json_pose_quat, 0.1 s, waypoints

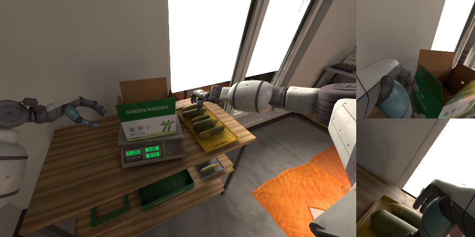R 852 -482 101, 31 -2 -95, 95 -5 31, 58, tips 21 19 153, 30 97 155, 6 97 155. L 728 90 270, -16 -70 -70, -94 33 -11, 57, tips 21 -19 153, 30 -96 155, 6 -96 154. Base. Head -24 39. Camera 159 -35 650, 71 -32 -63, -41 -91 0
{"right": {"position": [0.852, -0.482, 0.101], "rotation": [0.117, 0.715, 0.681, 0.107], "gripper": 0.058, "thumb": [0.021, 0.019, 0.153], "index": [0.030, 0.097, 0.155], "middle": [0.006, 0.097, 0.155]}, "left": {"position": [0.728, 0.090, 0.270], "rotation": [0.283, 0.516, -0.764, 0.265], "gripper": 0.057, "thumb": [0.021, -0.019, 0.153], "index": [0.030, -0.096, 0.155], "middle": [0.006, -0.096, 0.154]}, "base": [0.000, 0.000, 0.000], "head": [-0.421, 0.687]}

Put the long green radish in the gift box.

{"right": {"position": [0.858, -0.481, 0.061], "rotation": [0.115, 0.719, 0.678, 0.106], "gripper": 0.059, "middle": [0.006, 0.097, 0.154]}, "left": {"position": [0.729, 0.090, 0.270], "thumb": [0.021, -0.019, 0.154], "index": [0.030, -0.096, 0.154]}, "head": [-0.404, 0.671]}
